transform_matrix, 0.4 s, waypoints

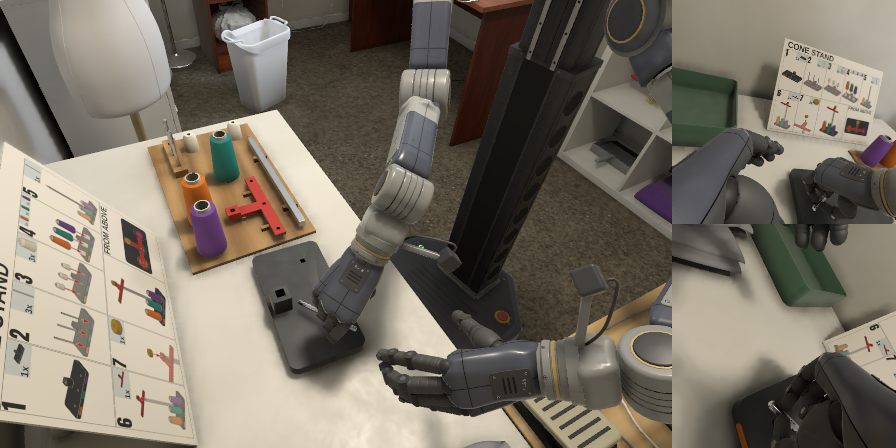R 594 166 42, 6 -16 -99, 93 36 0, 0, tips 18 36 106, 19 54 108, 7 44 66, -10 42 59, -22 41 53. L 573 298 170, -9 -82 -57, -99 11 0, 96, tips 15 12 123, 21 -106 124, 4 -106 125, -13 -107 122, -28 -104 102. Base. Camera 843 442 663, -44 -53 -72, -79 61 3
right matrix: -0.354 0.933 0.064 0.594 0.919 0.360 -0.159 0.166 -0.172 0.002 -0.985 0.042; gripper: 0.000; thumb: 0.018 0.036 0.106; index: 0.019 0.054 0.108; middle: 0.007 0.044 0.066; ring: -0.010 0.042 0.059; little: -0.022 0.041 0.053
left matrix: -0.061 -0.994 -0.086 0.573 -0.567 0.105 -0.817 0.298 0.822 -0.002 -0.570 0.170; gripper: 0.096; thumb: 0.015 0.012 0.123; index: 0.021 -0.106 0.124; middle: 0.004 -0.106 0.125; ring: -0.013 -0.107 0.122; little: -0.028 -0.104 0.102
base: 0.000 0.000 0.000

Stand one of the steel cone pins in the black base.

right matrix: -0.315 0.948 0.042 0.594 0.948 0.316 -0.039 0.165 -0.050 0.028 -0.998 0.088; thumb: 0.018 0.040 0.105; index: 0.019 0.050 0.106; middle: 0.007 0.045 0.065; ring: -0.010 0.043 0.058; little: -0.021 0.041 0.053
left matrix: -0.061 -0.994 -0.086 0.573 -0.567 0.105 -0.817 0.298 0.822 -0.001 -0.570 0.170
